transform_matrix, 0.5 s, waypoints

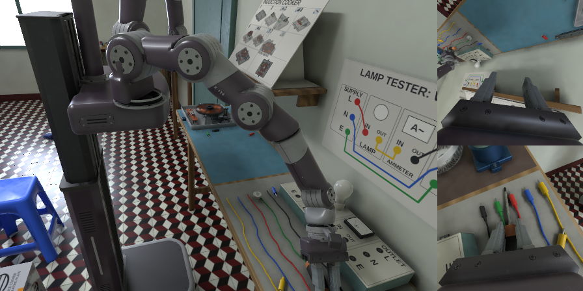R 424 -598 26, -12 -62 -77, -98 20 0, 26. L 372 212 329, 57 -48 -67, 62 78 -4, 56. Base. Camera 51 -854 603, 28 83 -49, 95 -30 5
right matrix: -0.156 -0.980 -0.124 0.424 -0.756 0.199 -0.624 -0.598 0.636 -0.003 -0.772 0.026; gripper: 0.026
left matrix: -0.542 0.621 0.566 0.372 0.394 0.783 -0.482 0.212 -0.742 -0.038 -0.669 0.329; gripper: 0.056
base: 0.000 0.000 0.000

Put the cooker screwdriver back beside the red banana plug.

right matrix: -0.155 -0.980 -0.125 0.424 -0.756 0.199 -0.623 -0.597 0.636 -0.002 -0.772 0.023; gripper: 0.046
left matrix: -0.542 0.621 0.566 0.372 0.394 0.783 -0.482 0.211 -0.742 -0.038 -0.669 0.329
